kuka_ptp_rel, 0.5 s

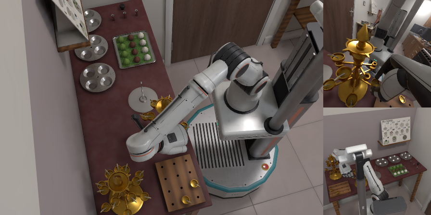R joints -35 28 87 -49 135 154, 428 221 155, 4 -26 -96, -96 -27 4, 14, tips 21 42 176, 22 91 178, 10 64 89, -14 60 80, -31 59 72. Torso joints 453. Base. Camera 497 717 1358, -3 -47 -88, -100 7 0

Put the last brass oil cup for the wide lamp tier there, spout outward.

PTP_REL {A1 0.04, A2 0.32, A3 0.59, A4 1.08, A5 -1.62, A6 1.05}
GRIP(0.0)
